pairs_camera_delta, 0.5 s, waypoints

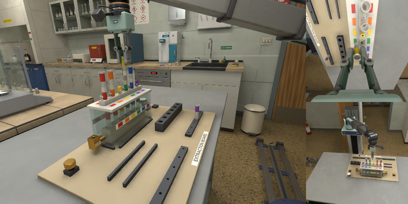R -98 -144 552, 3 95 32, -90 -12 43, 14. Base. Camera 1193, -3 -95 -32

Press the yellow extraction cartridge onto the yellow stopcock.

position x=-23 y=+21 z=+4 rotation rx=-0.2 ry=-0.5 rz=-0.3 grip=-14 | base forward=+0 left=-1 turn_left=+0.0
